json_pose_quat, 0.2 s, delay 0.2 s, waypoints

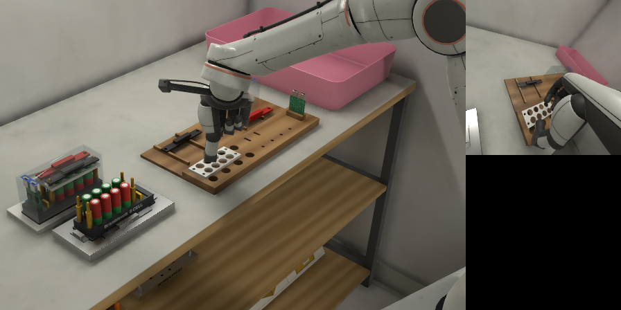R 679 155 852, 4 4 -100, 83 -55 1, 30, tips 23 30 156, 23 102 158, 9 62 105, -14 57 94, -30 56 85. Camera -343 787 1604, 70 -47 -54, -54 -84 4
{"arm": {"position": [0.679, 0.155, 0.852], "rotation": [0.008, -0.880, -0.474, -0.026], "gripper": 0.030, "thumb": [0.023, 0.030, 0.156], "index": [0.023, 0.102, 0.158], "middle": [0.009, 0.062, 0.105], "ring": [-0.014, 0.057, 0.094], "little": [-0.030, 0.056, 0.085]}}

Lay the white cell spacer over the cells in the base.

{"arm": {"position": [0.681, 0.152, 0.853], "rotation": [0.010, -0.841, -0.541, -0.026], "thumb": [0.023, 0.031, 0.157], "ring": [-0.014, 0.057, 0.093], "little": [-0.030, 0.055, 0.084]}}
